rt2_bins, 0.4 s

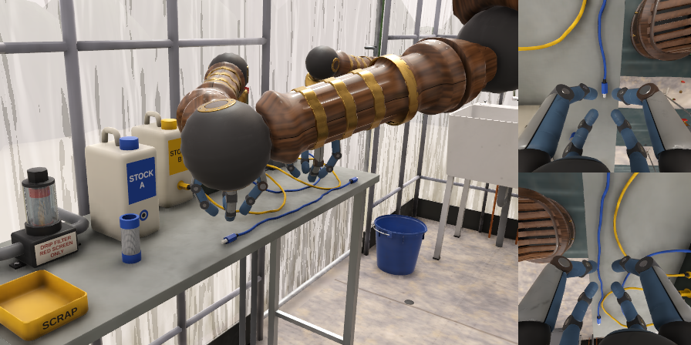R 557 -17 90, 8 0 -100, 71 -70 6, 43, tips 0 -32 178, 32 0 179, 0 31 178, -32 0 179. L 558 307 83, 1 -1 -100, -71 -70 0, 43, tips 0 32 179, 32 0 179, 0 -31 178, -32 0 178. Base. Camera -87 1067 462, 57 -77 -29, -80 -60 2

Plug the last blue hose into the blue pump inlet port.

0 125 122 118 127 140 126 198 128 128 128 128 128 128 128 128 128 128 128 128 128 128 125 130 129 126 198 128 128 128 128 128 128 128 128 128 128 128 128 128 128 128
